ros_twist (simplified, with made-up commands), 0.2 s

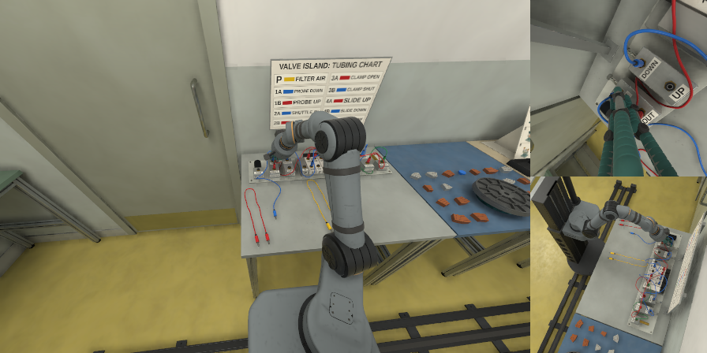R 731 55 73, 55 16 -82, -15 -95 -29, 14. Base. Head -5 44. Camera 22 161 635, 72 -6 -69, -9 -100 0

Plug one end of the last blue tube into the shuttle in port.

twist: {linear: {x: 0.000, y: 0.000, z: 0.000}, angular: {x: -0.01, y: 0.02, z: 0.00}}
gripper: {position: 0.028}
cmd_vel: {linear: {x: 0.000, y: 0.000}, angular: {z: 0.00}}
head: {pan: 0.00, tilt: 0.00}
